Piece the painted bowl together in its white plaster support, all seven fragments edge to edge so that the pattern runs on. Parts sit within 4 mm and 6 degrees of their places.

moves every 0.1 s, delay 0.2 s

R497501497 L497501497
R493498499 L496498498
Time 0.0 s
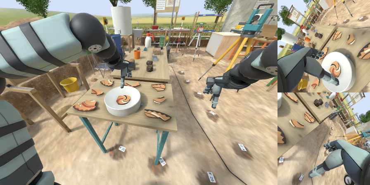C539 R574570321502600494527505596081t513490603i518589604m503590605r489590602e583520230 L483561346499600503471503404081t513510603i518411604m503410605r489410602e419521272 E515537

R494495499e500504524 L496495498e533495518
R496490498e501498523 L497491498e532489518
R496485498e501493522 L497485497e532484518
R496480497e500490522 L497481496e533481518
R496476497e499487523 L497476497e535478517
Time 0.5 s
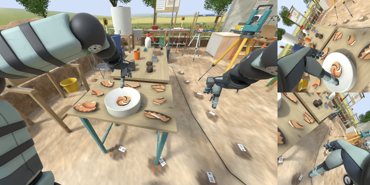C539 R573570321501600493527506596081t513490603i518589604m503590605r489590602e582520230 L482560346499600503472502404081t513510603i518411604m503410605r489410602e419520272 E515537

R496474497e498486523 L497475497e536477517
R496478498e499488524 L497479497e535479518
R496480498e500489524 L497482497e534480519
R496481498e501489524 L497482498e535480520
R496480498e500489524 L497481497e535480520
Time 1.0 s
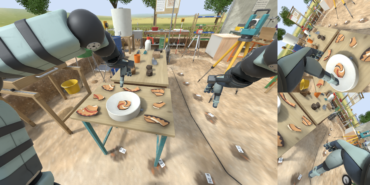C539 R573568321501600493526506596081t513490603i518589604m503590605r489590602e581519229 L482559345499600503472502404081t513510603i518411604m503410605r489410602e418520271 E515537

R496480498e501489524 L497482496499500500500e535480520
R496480498e501489525 L497482496e535479519
R496479498e500488525 L497481496e536479519
R495481497e500489525 L497483496e536480520
R495481497e500490525 L497484495e536480520
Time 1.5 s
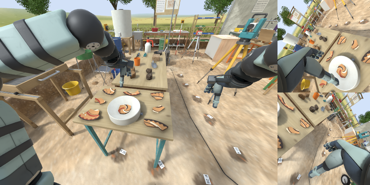C539 R573568321501600493527506596081t513490603i518589604m503590605r489590602e581519229 L482559345500600502472502404081t513510603i518411604m503410605r489410602e418520270 E515537

R495480498e500490526 L497484495e537480520
R496481498e500490526 L497485495e536480520
R495481498499500501500e500489525 L497484495499501501500e537480520
R495481497e500489525 L497484495e537480521
R495481497e501490526 L497485494e537479521
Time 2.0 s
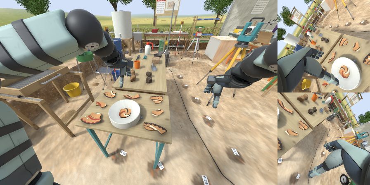C539 R572568320501600493527506596081t513490603i518589604m503590605r489590602e581519228 L482559345500600502472502404081t513510603i518411604m503410605r489410602e417520270 E515537

R495480497e501490526 L497485494e538479520
R496480498e500489526 L497485494e538479521
R495481498e500489526 L497487494498501502500e538480522
R495486497e503491527 L497491493e536481523
R495492497e503497527 L497496493e536487523
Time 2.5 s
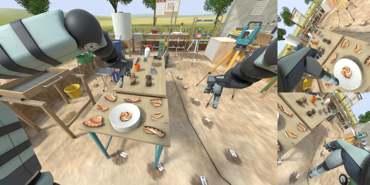C539 R572568320501600493527506596081t513490603i518589604m503590605r489590602e581519228 L481559345499600502472502404081t513510603i518411604m503410605r489410602e417520270 E515537

R495497498 Le537494522
hold
hold
hold
hold
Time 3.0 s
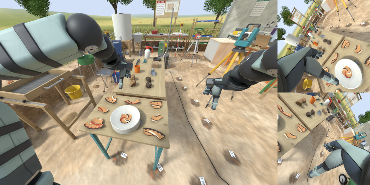C539 R572570320501600493527506596081t513490603i518589604m503590605r489590602e581519228 L481561345500600502472502404081t513510603i518411604m503410605r489410602e416521270 E515537

hold
Li501500500r500506501
Lm501500500r500528499
Li502500500r501552479
Lm502500500r502547457
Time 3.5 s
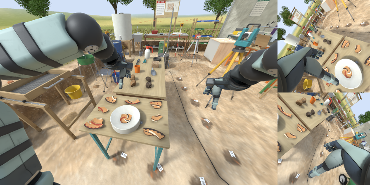C539 R572570320501600493527506596081t513490603i518589604m503590605r489590602e581519228 L481561345499600502472502404081t513510603i518411604m504410605r489420603e416521270 E515537

Lr500526460
Lr500504476
Lr501499491
Lr501500495
B502502498
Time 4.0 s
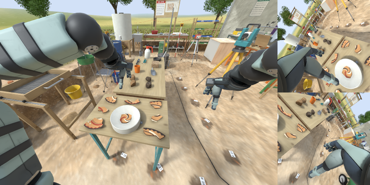C539 R572570320501600493527506596081t513490603i518589604m503590605r489590602e581519228 L481561345499600502472502404081t513511603i520411604m505410605r491466558e416521270 E515537

B508507491
B518515481
B529523470
R492503508 L493508506499500500500 B537530460
L488504515 B542535456
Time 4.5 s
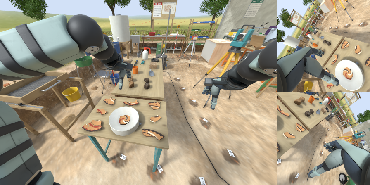C538 R570570323501600494527505596081t513490603i518589604m503590605r489590602e576520237 L480561347497600502470502404081t513511603i520411604m505410605r492467555e412522278 E515537

R490504514 L487502518499498498500 B545538456
R498503510500500500500 L495501512 B546537456
B544534457
R517499493 L517494493502500501500 B539530461
L527497496 B532523467
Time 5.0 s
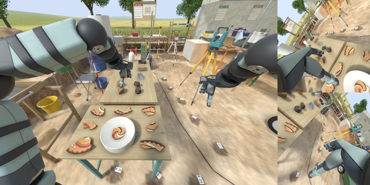C538 R576569327503600493526506596081t513490603i518589604m503590605r489590602e591521240 L485562352501600501472502404081t513511603i520411604m505410605r492467555e432521280 E515537

R519507503 B523515476
B513508486
hold
hold
R495495492501500499500 L496496492
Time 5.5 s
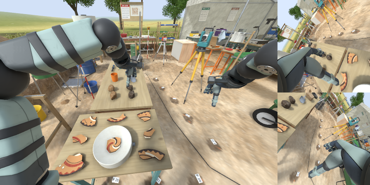C538 R579571328500600493527507596081t513490603i518589604m503590605r489590602e589522240 L488562353499600502472501404081t513511603i520411604m505410605r492467555e432520281 E515537

hold
hold
R503503505
hold
hold
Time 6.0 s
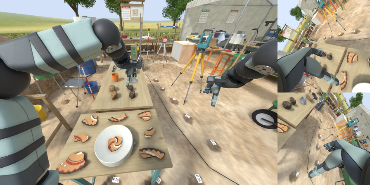C538 R579571330501600493527506596081t513490603i518589604m503590605r489590602e589522243 L489562354499600502472502404081t513511603i520411604m505410605r492467555e433521284 E515537

hold
hold
E492506
E469522
E441542
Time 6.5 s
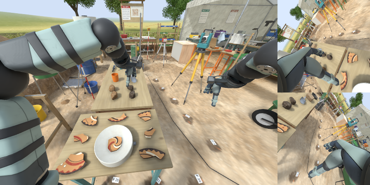C538 R579570330501600494526506596081t513490603i518589604m503590605r489590602e590522244 L488561354500600503473503404081t513511603i520411604m505410605r492467555e433520284 E515537

E422555
E425553
E449536
hold
hold
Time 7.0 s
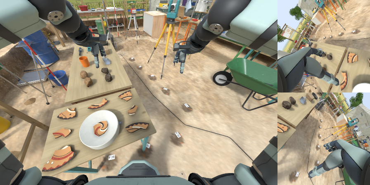C552 R542565352503600494494506600081t513490603i518589604m503590605r489590602e579517274 L448556346499600502505502400081t513511603i520411604m505410605r492467555e418515262 E496551

hold
hold
hold
hold
R509505501500501501500 L488510494498496500500t500498500i500504501m500502500
R519513503499501503500 L474523490497491499500t500495501i500508501m500505500
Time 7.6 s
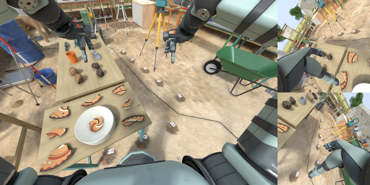C553 R537564353503600494490506599081t513490603i518589604m503590605r489590602e578516277 L444556344499600502508502400081t513511603i520411604m505410605r492467555e417515259 E494552

R527526505498501504500 L462533488495487499500t500492501i500510501m500508500
R531537506499501503500 L455537488494486499500t500491501i500510500m500510500
R533544506499501503500 L450539489494484498500t500490500i500510500m500511500
R532545505499501503500 L449539489494484498500t500489500i500511500m500511500
R530544505499501503500 L449539489494484498500t500489500i500511500m500511500e482514498
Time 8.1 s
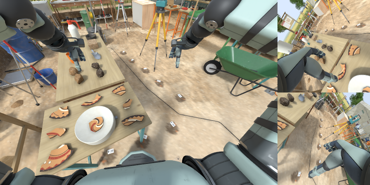C553 R549577356498600492492508599081t513490603i518589604m503590605r489590602e591525278 L427570339501600494528494404066t513501605i520424605m505420605r492467555e406521257 E494552

R529542505500501502500 L449539488494484497500t500489500i500510500m500511500
R525536504500501502500 L449539486494483496500t500490500i500504500m500505500
R519528502 L449540485494483496500t500496500i500503500m500505500
R510515501 L451540483495483496500t500497500m500504500
R503504500 L453540481495483496500t500497499i500503499m500503499
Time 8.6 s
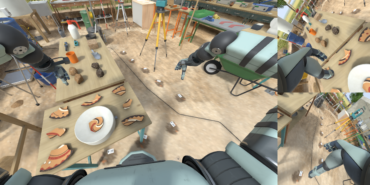C553 R563598359494599491493509599081t513490603i518589604m503590605r489590602e600535279 L402590333509598485552482416038t513486605i520437606m505435605r492467555e397528256 E494552

L454540477495482496500t501488498i500507499m500506499r500499498e485518497
L455541475495482495500t500501500i501500500m500501500r500499500e486518496
L457541472496482494500t500502501i500498501m500499501r500500501
L459542469496482494500
L461541466496482494500i500498500m500499500
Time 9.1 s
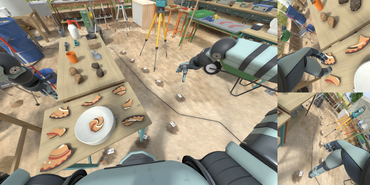C553 R566602360493599491493508599081t513490603i518589604m503590605r489590602e602537279 L376615321525595480575468442027t513480604i520441605m505440605r492466555e386541252 E494552

L463542463497481493500
L466542462498481493500
L469542461498481493500
L471542459498480493500
L474543460499479492500
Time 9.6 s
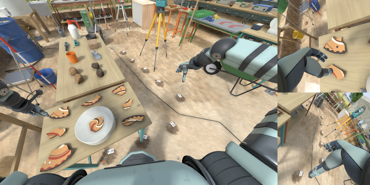C553 R566602360493599491493509599081t513490603i518589604m503590605r489590602e602537279 L357638302543589487585455473032t513483605i520438605m505439605r492466556e377556245 E494552

L481538468499481492500
L488530478500484493500
L494517488500490497500
hold
R502500498
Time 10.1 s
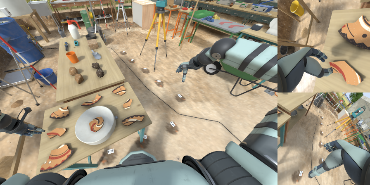C553 R566602360493599491493509599081t513490603i518589604m503590605r489590602e603537280 L346657286557582502582442503032t513483605i520438605m505439605r492466556e375566241 E494552

hold
hold
hold
R501499499 L502498499
hold
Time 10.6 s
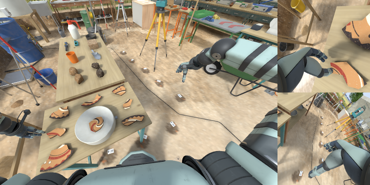C553 R566602359493599491493509599081t513490603i518589604m503590605r489590602e602537279 L346658286557582502582443504032t513483605i520438605m505439605r492466556e375566241 E494552

hold
hold
R501499498 L502499499
L502501498
L503503498
L503504498
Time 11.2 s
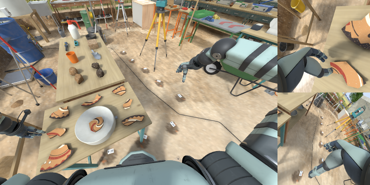C553 R566602359493599491493509599081t513490603i518589604m503590605r489590602e603537279 L347658286557582502582443504032t513483605i520438605m505439605r492466556e375566241 E494552

L504504498501500499500
L504504498
L503504498500500500500
L503504498
L504504499
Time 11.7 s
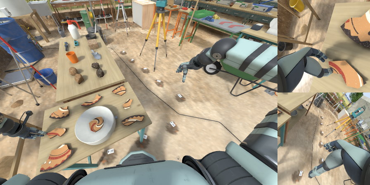C553 R566601359493599491493509599081t513490603i518589604m503590605r489590602e603537279 L348661286558582503582442504032t513483605i520438605m505439605r492466556e374568240 E494552

L503504499
L502504499
L501504499
L501505499
L501505499
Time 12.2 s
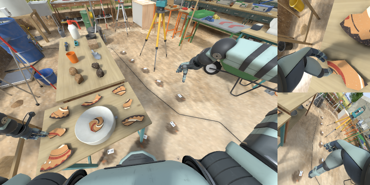C553 R566602359493599491493509599081t513490603i518589604m503590605r489590602e603537279 L349663286558582503582442504032t513483605i520438605m505439605r492466556e374568241 E494552

L501505499
L501499499
Lm500498501
hold
hold
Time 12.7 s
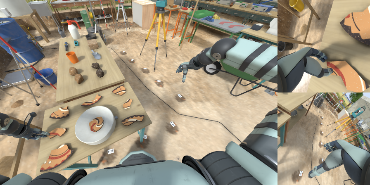C553 R566602359493599491493509599081t513490603i518589604m503590605r489590602e602537279 L349664286557582503582443504031t513483605i520439605m505439605r492466556e374569242 E494552

hold
Lm500499500
hold
L505499499
L511499499
L513498499
L512497499t500498500
L508498500t500495500i500504500m500504500
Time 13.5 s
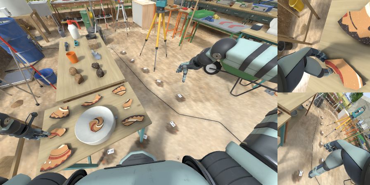C553 R566602359493599491493509599081t513490603i518589604m503590605r489590602e603537279 L352664286557582503582442504032t513483605i520439605m505438605r492466556e374569240 E494552

Lt500494500i500505500m500505500
Lt500494500i500505500m500505500
L501498499t500495500i500505500m500505500
Lt500495500i500505500m500505500
Lt500495500i500506500m500505500
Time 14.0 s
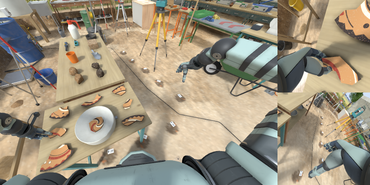C553 R566602359493599491493509599081t513490603i518589604m503590605r489590602e603537279 L354664286558582503582442504019t513476605i520444605m505444605r492466556e374569239 E494552

Lt500495500i500506500m500505500
Lt500495500i500506500m500505500
Lt500495500i500506500m500505500
Lt500499500i499501500m500505500
Lt500493498i499504499m500502499
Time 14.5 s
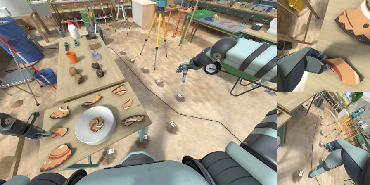C553 R566601359493599491493509599081t513490603i518589604m503590605r489590602e603537279 L354664286558582503582442504007t513471605i521450606m505451606r492466556e374569238 E494552

Lt501485495i498507497m500504497r500500498
Lt502479491i498510496m499507495
Li498510496m499508496r500500497
L500496499500500494500m499508496
L499493499501500486500i498511496r500500498
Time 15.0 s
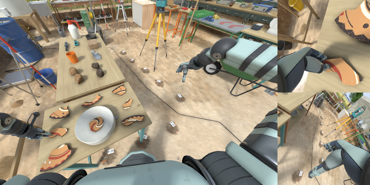C553 R566602359493599491493509599081t513490603i518589604m503590605r489590602e602537279 L354664286558582503582442504004t513468605i520451606m505452605r492466554e374569239 E494552

L499488499501500481500t502483493r500500498
L499483499501501480500i498510496r500500498
L500471499501501484500
L501459499501500488500t502482493r500500498
L501464500501500492500
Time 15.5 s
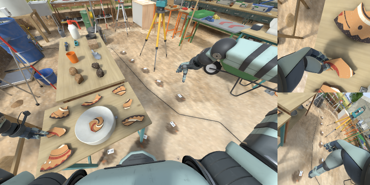C553 R566602359493599491493509599081t513490603i518589604m503590605r489590602e603537279 L354656285579561503561421503003t513468604i520453605m505453604r492466551e376568247 E494552

L501483499
Li498508497r500499498
hold
L501499499
hold
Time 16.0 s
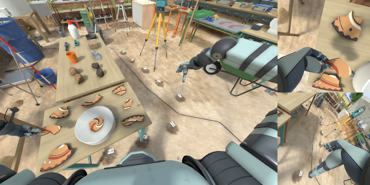C553 R566601359493599491493509599081t513490603i518589604m503590605r489590602e603537279 L353647286583555504555417502003t513468605i519453605m505453604r492465548e377565250 E494552

L505497499501502500500r500499499
L513491500503510501500
L523484502505519501500
L532481503506526500500
L537481504507531499500
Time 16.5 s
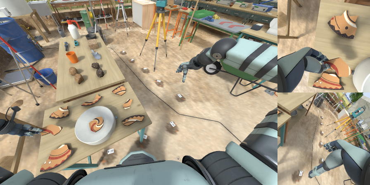C553 R566601359493599491493509599081t513490603i518589604m503590605r489590602e603537279 L358644286583556494555417491003t513468605i519453605m505453604r492464547e377561247 E494552

L538484504508532498500
L538486505508532497500
L539488505508533496500t501481492m500506498
L539490505507533495500
L539491504506533494500
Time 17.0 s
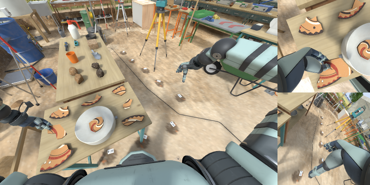C553 R566601359493599491493509599081t513490603i518589604m503590605r489590602e603537279 L378636288570557456534420451003t513468605i519453605m505453604r492464547e379553246 E494552

L538492504506532493500e508492516
L538494504505532493500
L538496503504533492500
L539496504503533491500
L539497504502533491500
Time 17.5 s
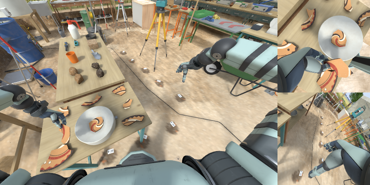C553 R566601359493599491493509599081t513490603i518589604m503590605r489590602e603537279 L397632290540556427488425435003t512468604i519453605m505453605r492464547e384547255 E494552

L538499503501533491500
L537500502500533491500
L535502502499532491500
L534503501498531491500
L534505501497532492500
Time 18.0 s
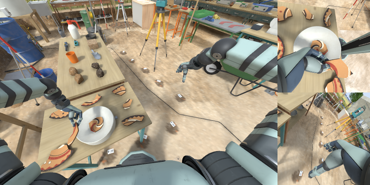C553 R566602359493599491493509599081t513490603i518589604m503590605r489590602e602537279 L413632292503554416444431454003t512468604i519453605m505453605r492464547e394543268 E494552

L533508501496533492500
L531510500495532493500
L529513500494531493500
L526517499493531494500e553517529
L522522498493531495500e554522525
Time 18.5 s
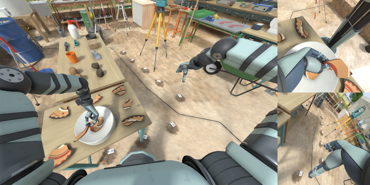C553 R566602359493599491493509599081t513490603i518589604m503590605r489590602e602537279 L430637293458550424419441506003t512468604i519453605m505453605r492464547e421544290 E494552

L514524498494526496500
L507521498496519498500
L502511498498510499500
L499503499
L499500499
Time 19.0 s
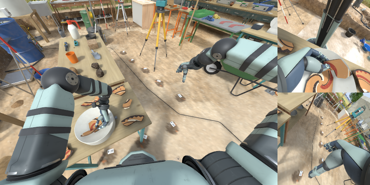C553 R566602359493599491493509599081t513490603i518589604m503590605r489590602e602537278 L436647293433547442426448544003t512468604i519453605m505453605r492464547e441554298 E494552

hold
hold
hold
L498500498
hold
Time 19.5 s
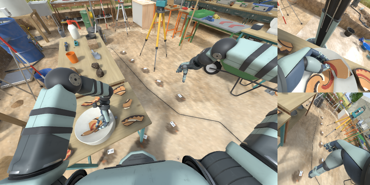C553 R566602359493599491493509599081t513490603i518589604m503590605r489590602e602537278 L436647293433547442426448544003t512468604i519453605m505452605r492464547e441554298 E494552

hold
hold
hold
L500502499500495503500
L500505499501491505500t504481492i499508497m500507497
L500507499
